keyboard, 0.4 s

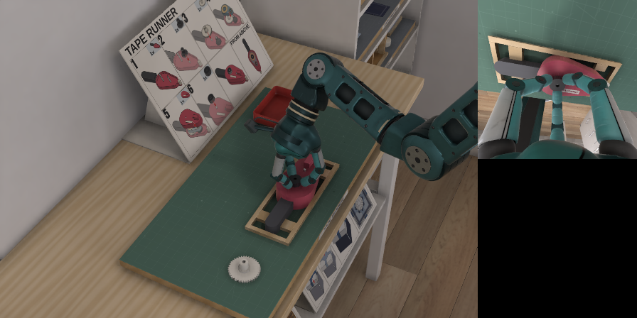R 80 1021 1033, 0 100 0, 74 0 67, 22, tips 0 -19 151, 16 10 152, -17 10 152. Camera 1098, -2 68 73, 100 3 0

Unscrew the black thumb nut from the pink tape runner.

> r1 s1 q12 thumb 0 -10 4 index 13 7 6 middle -14 7 6
